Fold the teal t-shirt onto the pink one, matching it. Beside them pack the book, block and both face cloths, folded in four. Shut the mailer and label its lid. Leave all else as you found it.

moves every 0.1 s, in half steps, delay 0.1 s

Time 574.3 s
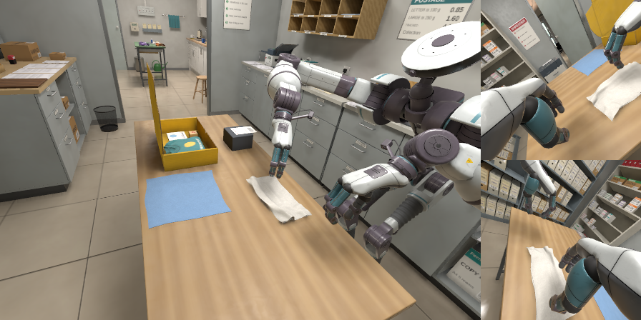C531 R544609422495599489475488404067t521514653i530602654m506602655e566543566 L576604361483599496596517524037t521470653i530413655m506413655e709575311

R495506480504472500500t500496500i500504500m500504500e488516471 L505492476500502496500e512488499
R495508480504472498500t500499500i500501500m500501500 L505492478500502496500
R495510480504472498500t500496500i500504500m500504500 L503492480500502496500
R495512480504474500500t500499500i500501500m500501500 L503496480
R495512478504474500500t500496500i500504500m500504500 L503496480500502498500
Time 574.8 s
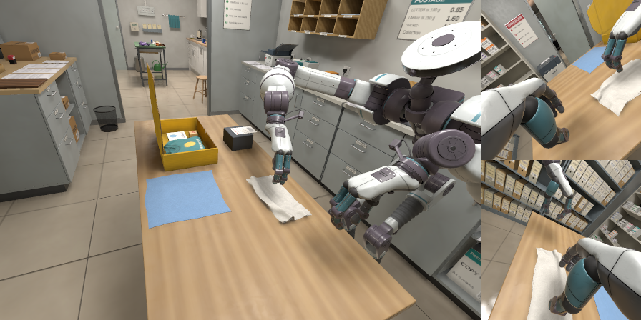C531 R543612416499600492504492400076t521510653i530606655m506607655e562548557 L577602354487599497597513522037t521470653i530413655m506413655e712573311

R499514478506472500500t500499500i500501500m500501500 L505496482502502496500
R499516478506472498500t500495500i500504500m500504500e489520453 L503494484502502496500
R497516478506472498500t500498500i500501500m500501500e491516453 L503496486500502496500
R497518478506472500500t500496500i500504500m500504500 L503500488500502496500
R499518478504474500500t500494500i500506500m500506500 L502500492
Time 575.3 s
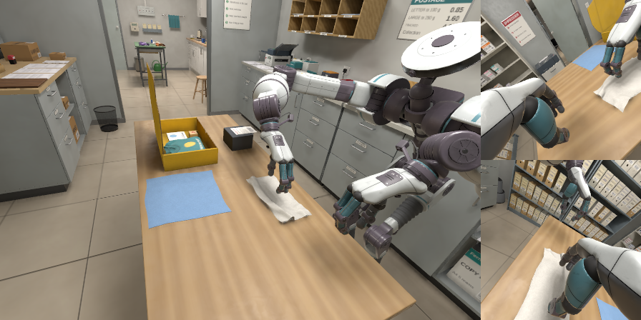C531 R542616410501600497530497405083t521506653i530610655m506610655e559555546 L578601350490599498598510520037t521470653i530413655m506413655e713573310

R501512486502484500500t500491500i500509500m500509500 L502500494500502498500
Rt500489500i500510500m500510500
Rt500489500i499509500m500510500
Rt501490499i499509500m500511500
Ri500506499
